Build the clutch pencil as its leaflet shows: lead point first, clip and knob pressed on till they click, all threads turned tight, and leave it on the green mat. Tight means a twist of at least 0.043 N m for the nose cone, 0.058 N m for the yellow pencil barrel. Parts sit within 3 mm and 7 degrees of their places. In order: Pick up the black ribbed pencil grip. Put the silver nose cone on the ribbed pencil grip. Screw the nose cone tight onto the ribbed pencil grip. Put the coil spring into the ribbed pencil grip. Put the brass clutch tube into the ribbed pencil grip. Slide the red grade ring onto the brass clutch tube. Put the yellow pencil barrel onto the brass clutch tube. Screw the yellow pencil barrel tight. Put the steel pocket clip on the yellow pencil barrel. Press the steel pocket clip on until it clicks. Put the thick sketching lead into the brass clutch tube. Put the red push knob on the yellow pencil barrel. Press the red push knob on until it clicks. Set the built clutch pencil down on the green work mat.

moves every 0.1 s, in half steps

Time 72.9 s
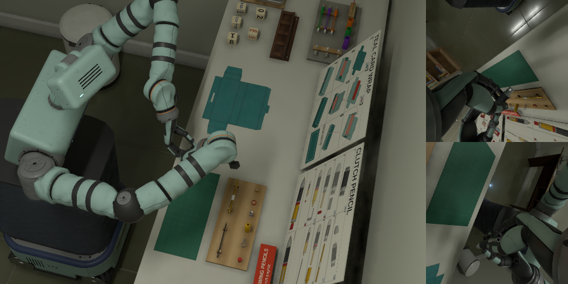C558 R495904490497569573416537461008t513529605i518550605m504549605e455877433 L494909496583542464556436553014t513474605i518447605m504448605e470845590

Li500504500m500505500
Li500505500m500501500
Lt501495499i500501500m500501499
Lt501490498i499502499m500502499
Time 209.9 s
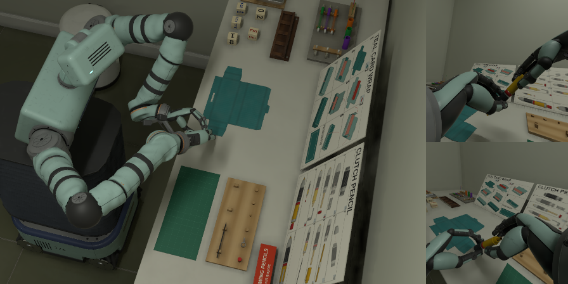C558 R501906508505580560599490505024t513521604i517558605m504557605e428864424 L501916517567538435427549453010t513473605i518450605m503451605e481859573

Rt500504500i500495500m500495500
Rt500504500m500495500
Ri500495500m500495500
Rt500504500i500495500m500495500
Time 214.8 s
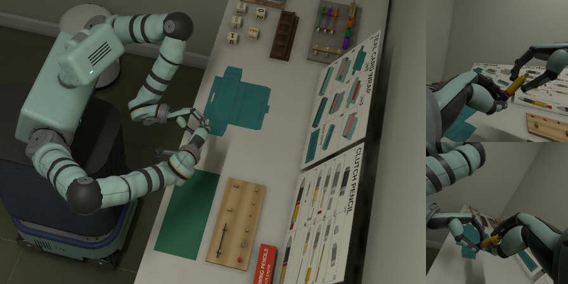C558 R501906508507580560558448563015t512524605i518553606m503550605e429856429 L501916517567538435427549453010t512473605i518450605m503450605e481858573

Rt500494500i500508500
hold
hold
hold
hold
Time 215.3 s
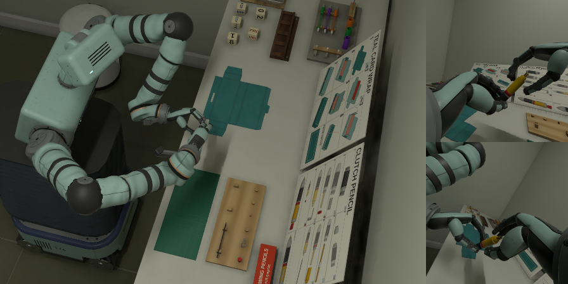C558 R501906508507580560558448563030t512518605i518561606m503560605e429856429 L501916517567538435427549453010t512473605i518450605m503450605e481858573

R498498502498494496500
R498496502498482486500
R500496504497462471500
R500496504493438455500
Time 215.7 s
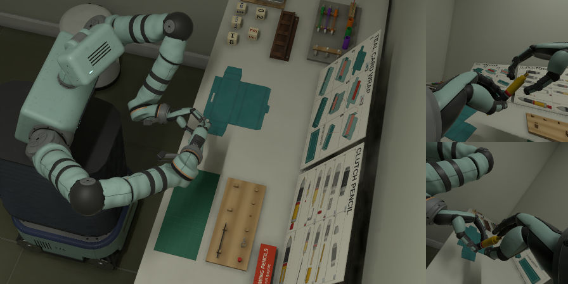C558 R501906508507580560541443571030t512518605i518561606m503560605e432859430 L501916517567538435427549453010t512473605i518450605m503450605e481858573

R500498502493422441500
R500498502492414435500e568536538
R498498504490410432500
R498496504490408432500
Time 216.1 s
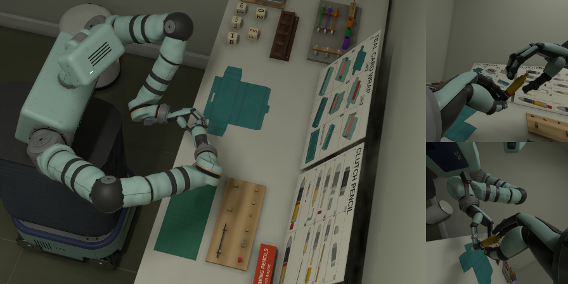C558 R501906508508580559463447576030t512518605i518561606m503560605e444865436 L501916517567538436427549453010t512473605i518450605m503450605e481858573

R498498504490408434500e560516568
R498498504490408434500
R497496506490408432500
R497496506490410432500e525480565
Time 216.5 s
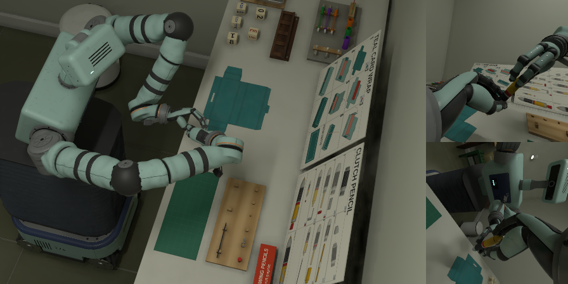C558 R501907508508580560405487530030t512518605i518561606m503560605e454866450 L501916517567538435427549453010t512473605i518450605m503450605e481858573

R496496504490410432500
R496494504490408432500
R498496502490408430500
R498496502490408430500
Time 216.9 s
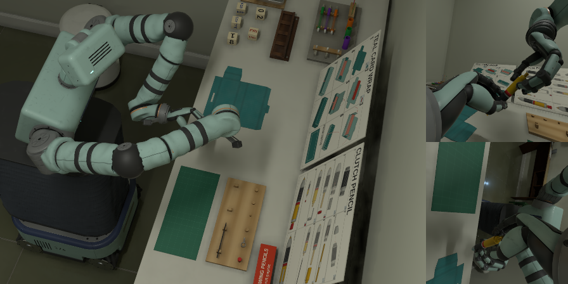C558 R501907508507579561415537463030t512518605i518561606m503560605e453859457 L501916517567537435427549453010t512473605i518450605m503450605e481858573

R496496502488408430500
R496496500488410430500e466466478
R496496500490410432500
R496494500492410433500
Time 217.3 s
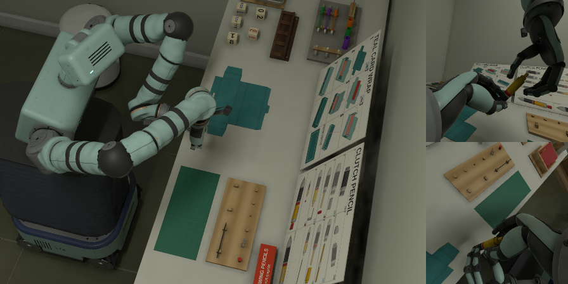C558 R501907508507580560486560421030t512518605i518561606m503560605e445851451 L501916517567537435427549453010t512473605i518450605m503450605e481858573

R498496500492410433500
R498496502492412433500
R498496502492412433500
R498496500492410433500
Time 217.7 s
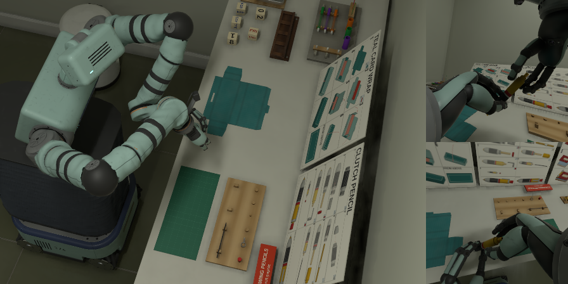C558 R501906508507580559567541437030t512518605i518561606m503560605e437853438 L501916517567538435427549453010t512473605i518450605m503450605e481859573

R498498500494412435500e463544435
R498498500493416439500
R498498500494432449500
R500498498498456466500
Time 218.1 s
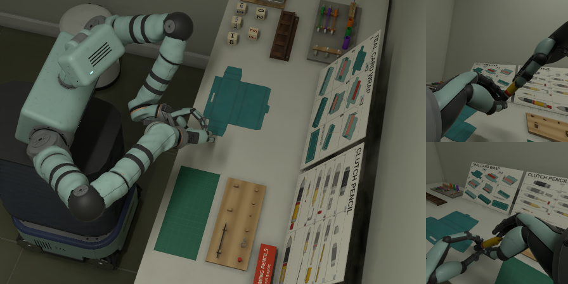C558 R500906508507581559600498491030t512518605i518561606m503560605e429862426 L501916517566538435427549453010t512473605i518450605m503450605e481859573

R500500500500476482500
R500498502501490492500
hold
hold
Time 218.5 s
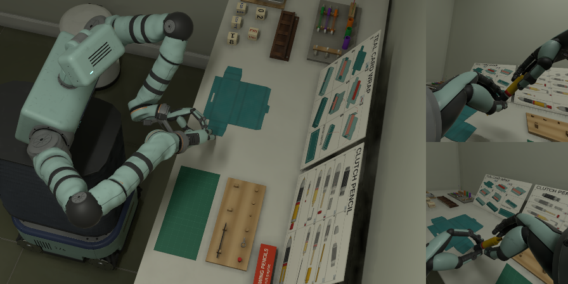C558 R501906508507580559599489502030t512518605i518561606m503560605e428865424 L501916517567538435427549453010t512473605i518450605m503450605e481859573

hold
hold
R498498502
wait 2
R498498502t500506500i500494500m500495500
R496498502502502500500
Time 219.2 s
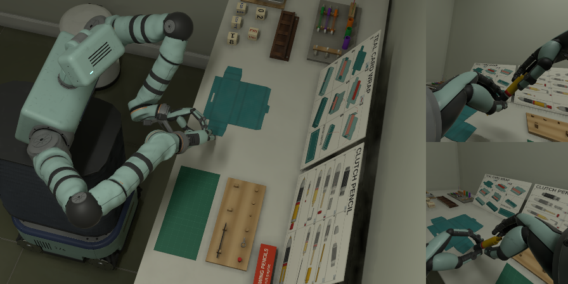C558 R501906508507580560599489502025t512520605i518558606m503558605e428865423 L501916517567538435427549453010t512473605i518450605m503450605e481859573

Rt500506500i499494500m500495500
Rt500505500i499494500m500495500
Rt500504500i500494500m500495500
Rt500504500i500494500m500495500
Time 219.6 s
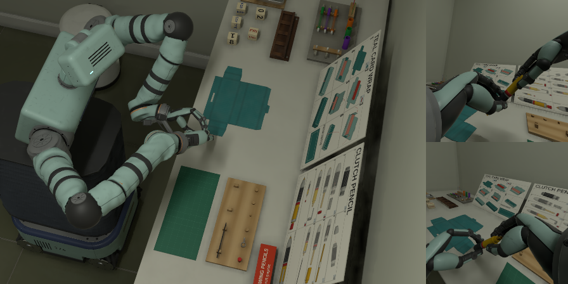C558 R500906508508579560599490501014t512526605i517552606m503553605e428865423 L501916517567538435427549453010t512473605i518450605m503450605e481859573

Rt500505500i500493500m500494500
Rt500500499i500499500m500494500
Ri500499499m500494500
Rt501500499m500494499
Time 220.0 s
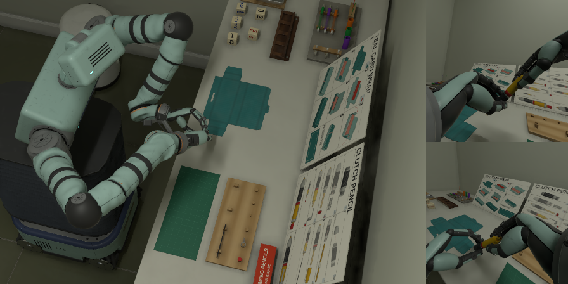C558 R500906508508579560599490501011t512525605i518551606m503547606e428865423 L501916517567538435427549453010t512473605i518450605m503450605e481859573

R498498502500502502500t501507499i500493498m500500499
R498498502501512508500t501512498i499490498m500500499
R500496504502526518500t501512497
R500496504504546537500t501512497i499490497m501498499e521468531
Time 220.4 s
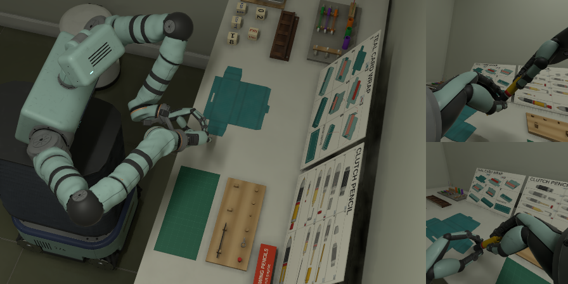C558 R501906508508579560600497491009t512527605i518549606m503546605e429864425 L501916517567538436427549453010t512473605i518450605m503450605e481859573

R500496504506566551500t502513496i499489496m501497498
R498496504507576559500t502514496i499489496m501496498
R498498504507582561500t503515496i499488496
R498498504505582561500t504516495
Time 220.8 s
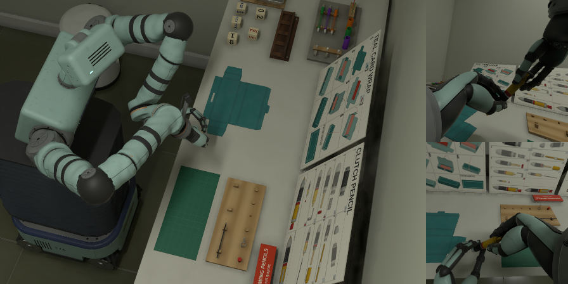C558 R501907508508579561566542437008t511527605i518548606m504547605e435855435 L501916517567538436427549453010t512473605i518450605m503450605e481859573

R498496504505582563500
R498496504507582563500i499488495e542484567
R500496504507582561500
R500496504507582561500
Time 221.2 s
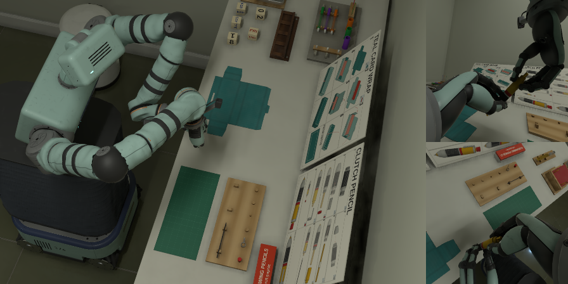C558 R501906508508580560493560421008t511527605i518548606m504547605e444851449 L501916517567538436427549453010t512473605i518450605m503451605e481859573

R498498502507582563500
R498498502509582561500
R498498502509582561500
R498498502509582561500
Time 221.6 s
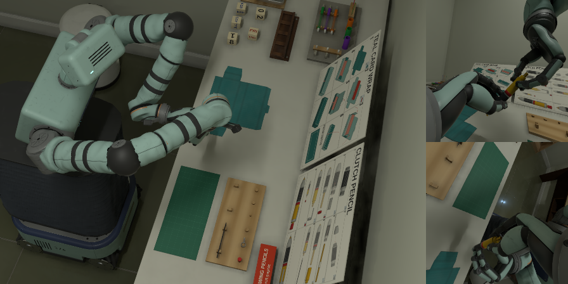C558 R501906508507580560424544451008t511527605i518549606m504547605e451856457 L501916517567538436427549453010t512473605i518450605m503451605e481859573

R498498502509582561500
R498498502509582561500e519540494
R498498502509580559500
R498498500507578557500
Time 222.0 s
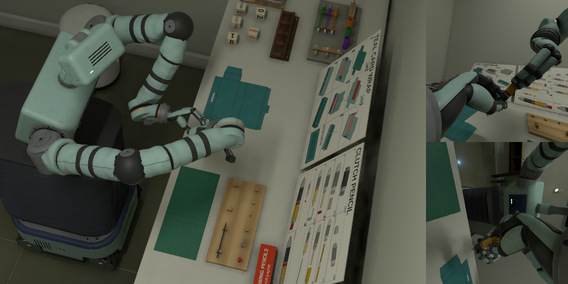C558 R501906508508580560400507503008t511527605i518549606m504547605e455863455 L501916517567538435427549453010t512473605i518450605m503451605e481858573

R498500500508574555500
R498498500507556541500
R498498502505534525500t505516495
R496498504503516512500
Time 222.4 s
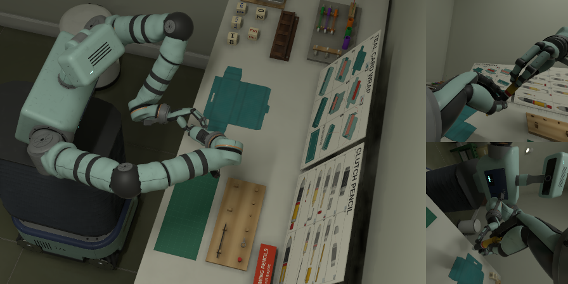C558 R501906508507580560414475544008t511527605i518548606m504547605e453868447 L501916517566538435427549453010t512473605i518450605m503450605e481858573

R496498502502506504500
R498498502
Rt507516495m500495498
hold
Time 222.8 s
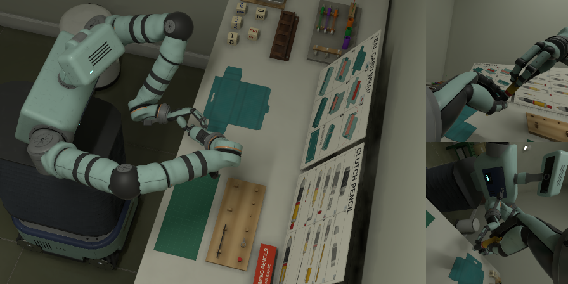C558 R501906508507580560415474545008t511527605i518548606m504547605e453868446 L501916517566538435427549453010t512473605i518450605m503450605e481858573

hold
hold
Rt507522492i499485494m500494497
R498498502500502502500t507524490i499484493
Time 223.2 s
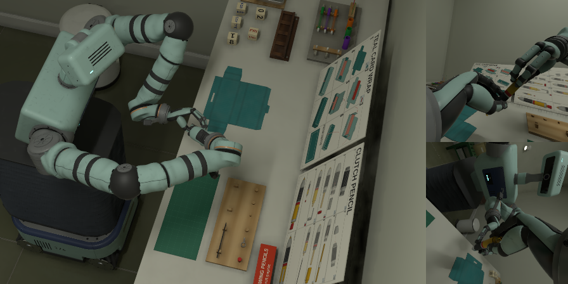C558 R501906508507580560415474545007t511528605i518548606m503546605e453868446 L501916517566538435427549453010t512473605i518450605m503450605e481858573

R498498502499510508500e502500502
R498496502500518514500i498483493
R498496502502524518500t507522491
R498498502502528520500i495482492
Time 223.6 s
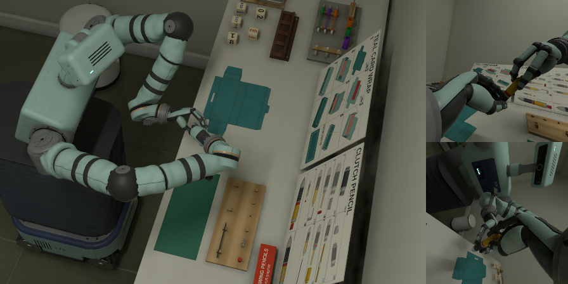C558 R501907508507580559426464557000t512533603i526547606m503543603e451868444 L501916517566537435427549453010t512473605i518450605m503450605e481858573

R498498502500526518500t503519492i491484493m501496498
R498496502500520516500t503511496i492488495m500498499 Lt503479492m501510495
R498496502501512508500i495482494
R498496502500506502500m500501501
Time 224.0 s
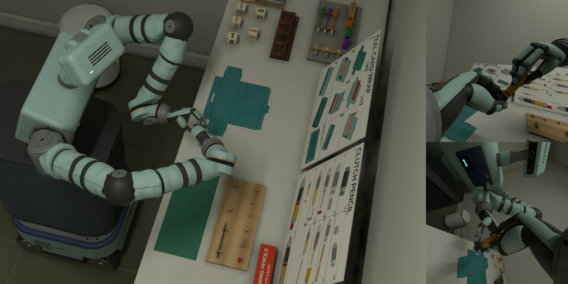C558 R501907508506581559437457565002t511532603i519553607m503541603e449867441 L501916517566538435427549453010t512473605i518450605m504450606e481858573

R498496502500502500500
hold
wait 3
Rt502507498i499491498
Rt500501500i500499500
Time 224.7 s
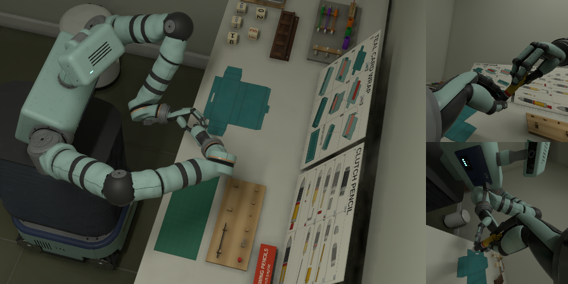C558 R501906508507581559438457566003t511532604i519553608m504542604e449867441 L501916517566538435427549453010t512473605i518450605m504450606e481858573

Rt500499500i500501500m500501500
Rt500498500i499501500m500502500
R498498502t500498500i499501499m500503500
Rt500497500i499502499m500504500
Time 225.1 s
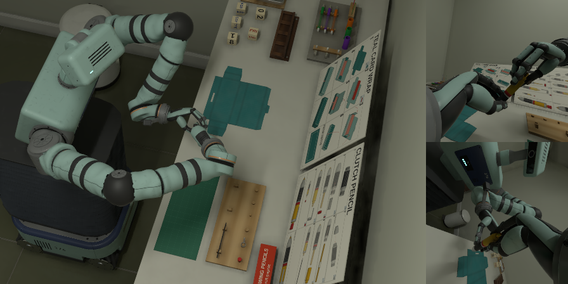C558 R501906508507581559438457566006t510530604i519555608m504542603e449867441 L501916517566538435427549453010t512473605i518450605m504450605e481858573

Rt501491500i499509498m500511500
Rt502489500i499509497m500518501
Rt502492500i500504498m500519501
Ri500499499m500509501
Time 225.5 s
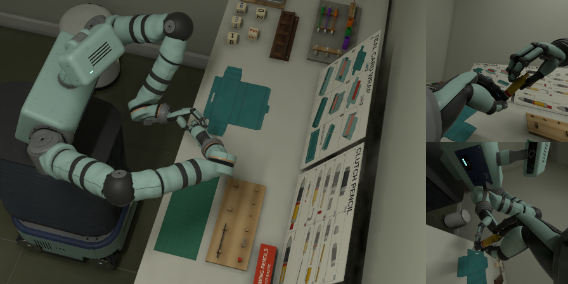C558 R501907508507581559438457566028t512521604i518563605m504559604e449867441 L501916517567538435427549453010t513473605i518450605m504450605e481858573

Rm500501501
Rt500499501
Ri500499501
Ri500499500
Ri500499500 Lt504478492
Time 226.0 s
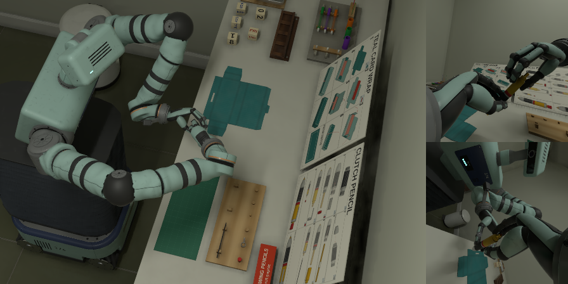C558 R501907508507581559438457566029t512519605i518561605m504560605e449867441 L501916517567538435427549453010t513473605i518450605m504450605e481858573

hold
hold
hold
R498496502499490494500
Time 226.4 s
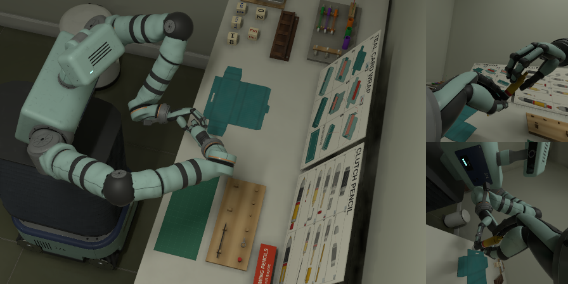C558 R501907508507581559438457566029t512519605i518560605m504560605e449867441 L501916517567538435427549453010t514473605i518450605m504451605e481858573

R498496502496476483500
R497496506492456467500
R497494506490438452500e532490556
R497494506488424444500 Lt501478491m500508496
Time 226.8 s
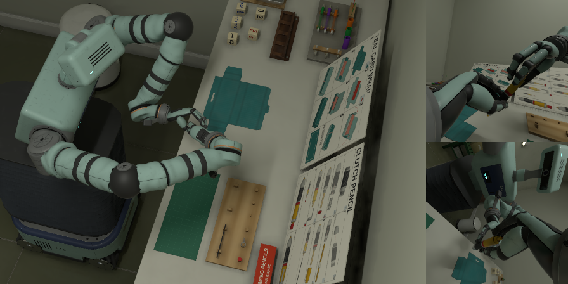C558 R501906508508582557412478543029t512519605i518560605m504560605e453866448 L501916517567538436427549453010t514473605i518450605m504451605e481858573

R495494507487418440500
R495494507487416438500
R493494505487416436500
R494496503487416438500e483456524
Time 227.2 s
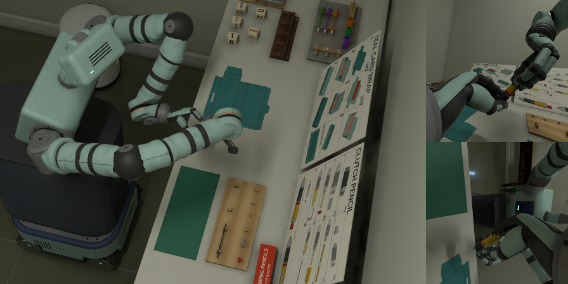C558 R501906509510582556402518490029t512519605i518560605m504560605e454860457 L501916517567537435427549453010t514473605i518450605m505451605e481858573

R494496501487414438500
R494496501487414438500
R494496501487416438500
R494496499487418438500
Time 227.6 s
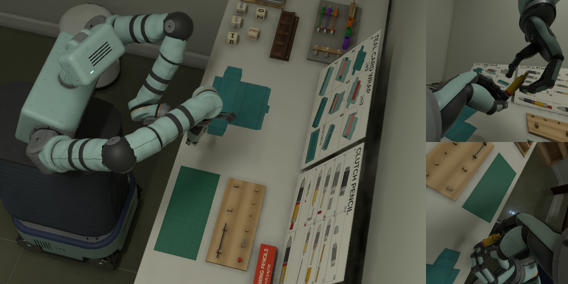C558 R500906509512581557455556430029t512519605i518560605m504560605e448851456 L501916517567537435427549453010t513473605i518450605m505451605e481859573

R494496497489418438500
R494498497489416440500
R496498498489416440500
R498498500491416441500
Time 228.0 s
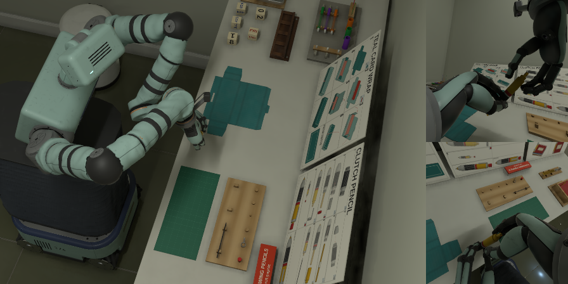C558 R500906509513580558533552421029t512519605i518560605m503560605e439850445 L501916517567537435427549453010t513473605i518450605m505451605e481859573

R496498498491418443500e465522439
R498500496490422444500
R498500498492430449500
R498500498494450465500
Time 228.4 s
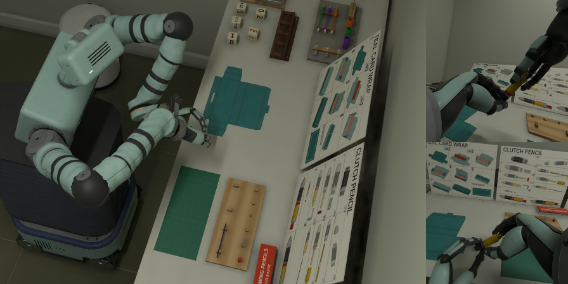C558 R499906508511579560588520457029t512519605i518560605m503560605e432855432 L501916517567538435427549453010t513473605i518450605m505451605e481859573

R500498498498470480500
R502498500499486490500
R500498502500496498500
hold
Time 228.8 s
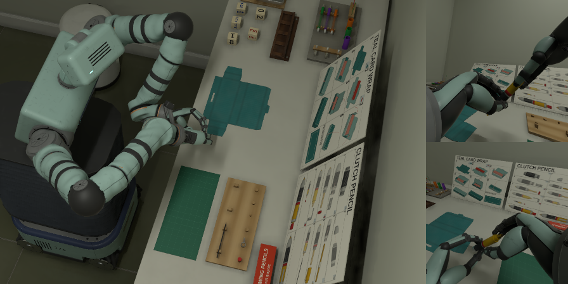C558 R500906508510579560595510470029t512519605i518560605m504560605e430858429 L501916517567538435427549453010t513473605i518450605m505451605e481858573

R500498500500500500500
R500498500
hold
hold
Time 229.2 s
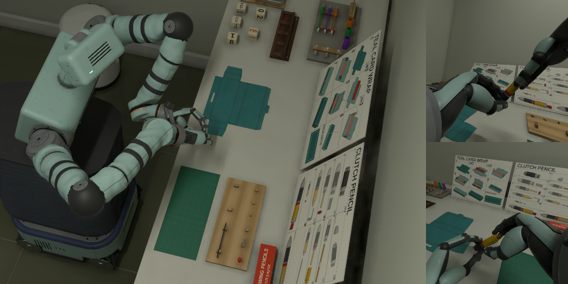C558 R500906508510579560595511470029t512519605i518560605m504560605e430858428 L501916517567538435427549453010t513473605i518450605m505451605e481858573

R502496502500492500500t501506500i500495500m500495500
R506494501498484500500
R506496499t500506500m500495500
R502496500500496500500t500505500i500495500m500495500
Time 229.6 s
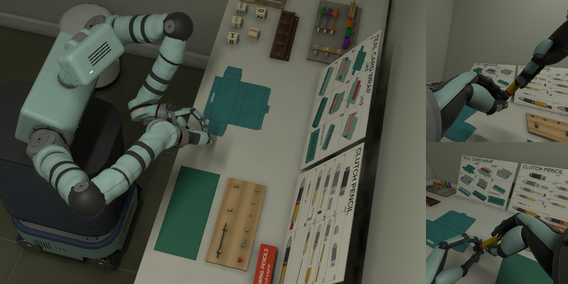C558 R501906508506580560597510477018t513525605i518555605m504555605e430859428 L501916517567538435427549453010t513473605i518450605m505451605e481858573

Rt500505500i500495500m500495500
Rt500505500i500495500m500495500
Rt500502500i500495500m500495500
Rt500500499i500499500m500495500
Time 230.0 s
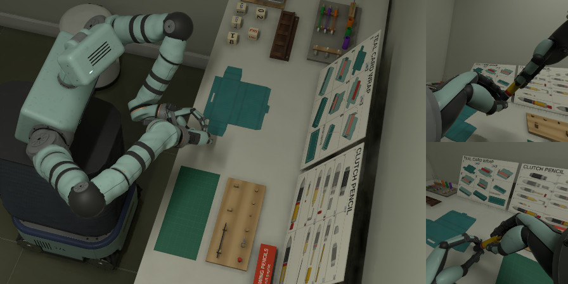C558 R501906508505580560597511478011t512527605i518551606m504549605e430859428 L501916517567538436427549453010t513473605i518450605m505451605e481858573

Rm500495500
Rt501508498i500497499m500500499
Rt501513497i500494498m500500499
Rt501515497i499493498
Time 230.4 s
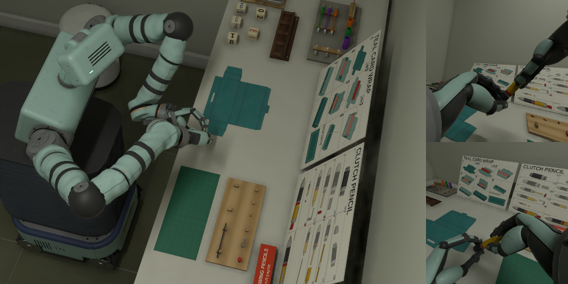C558 R501906508505580560597511478009t512528605i518550606m503549605e430859428 L501916517567538435427549453010t513473605i518450605m505451605e481858573

R498498502500502500500t501515496i499491497m500496498
R498498502499508506500t502516494i499489496m500494497
R498498504501516512500t502517494i499487495
R500496504500522518500
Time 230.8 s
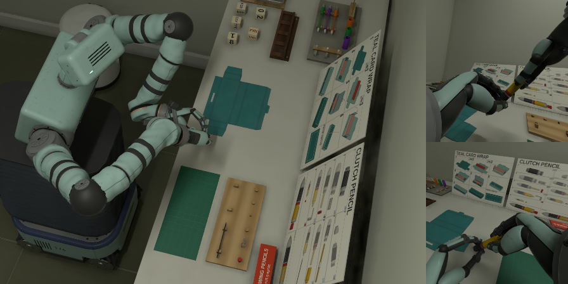C558 R501906508505580560594517470008t512530605i518550605m503549605e431858429 L501916517567538436427549453010t513473605i518450605m505451605e481859573

R500496502500524520500t502517493m501494497
R498498502500522518500t503518493i499487495e511482523
R498498502500518514500m501493497 Lt501478492m499508497
R498496502499512508500t505519493
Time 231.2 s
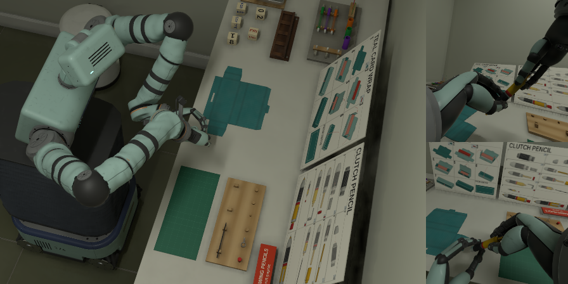C558 R501906508504580560585528456008t510530604i518549605m503550605e433855433 L501916517566538435427549453010t513473605i518450605m504450605e482859573

hold
Rt506520492i499487495
Rt506521491i499486494m501492496 Lm501509496
Rt506523491i499485494m501491496
hold
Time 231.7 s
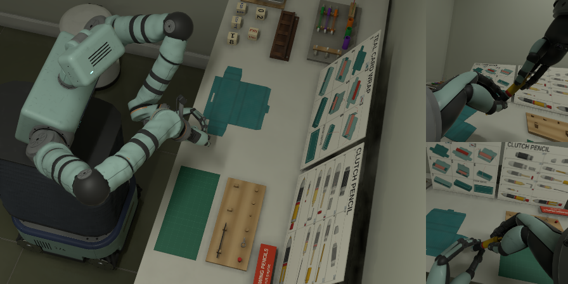C558 R501906508504580559585528455008t510530604i518549605m504550605e433854434 L501916517566538435427549453010t513473605i518450605m504450605e481859573

hold
R500496502501508506500t507523490
R500496502501514512500
R500496504500516514500
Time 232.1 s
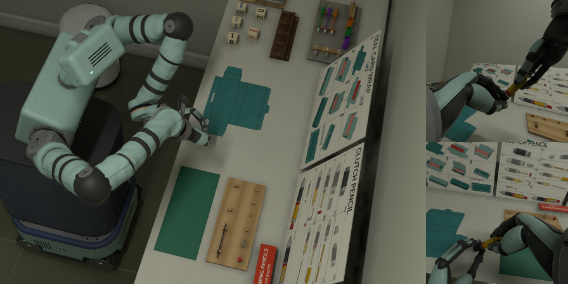C558 R501906508504580559581532451008t510529605i518549605m504550605e434853435 L501916517566538435427549453010t513473605i518450605m504450605e481859573

R498498502500516514500
R498498502501510508500
R498496502500504502500
hold
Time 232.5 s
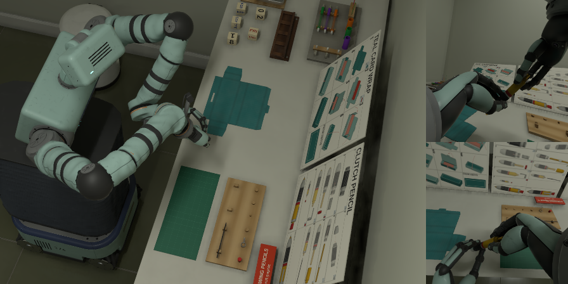C558 R501906508503580560575538445007t510530604i518549605m504550605e435852437 L501916517566538435426549453010t513472605i518450605m504450606e482859573

hold
Rt508523490m500490495
hold
hold
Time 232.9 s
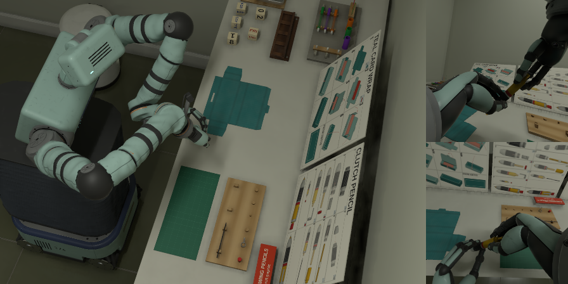C558 R501906508503580559575537445007t511530604i518549605m503550605e435852437 L501916517566538435426549453010t513472605i518450605m504450606e482859573

Rt504512496i500492497m500495498
Rt499500500i500499500m501500500
Rt500499500i500501500m501501500
Rt501499500i499502500m501502500
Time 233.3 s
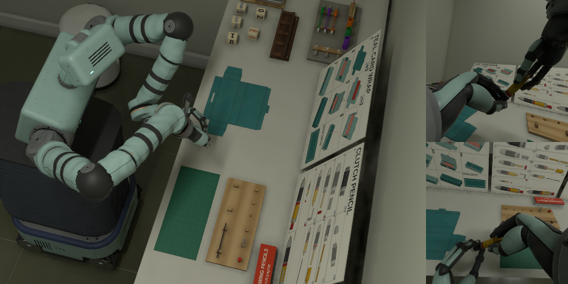C558 R501906508503580559575537445011t509527605i518550605m504551606e435852437 L501916517566538435427549453010t513472605i518450605m504450606e482859573

Rt501499500i499503500m500502500
Rt501498500i500503500m500503500
Rt502492500i500508500m500508500
Rt502493500
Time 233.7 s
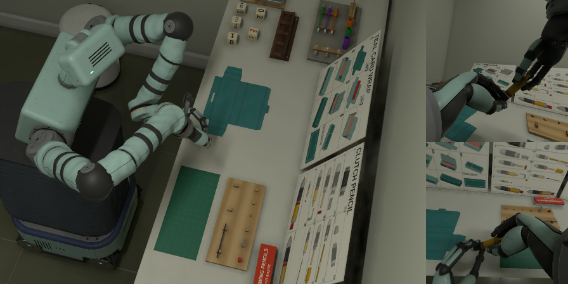C558 R501906508503580559575538445021t511523605i518556605m504557605e435852437 L501916517567538435427549453010t512472605i518450605m504450606e481859573

Rt502495500i500504500m499504500
Rt501499500m499500500
Rt501500500
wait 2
Lt503479492m500510495
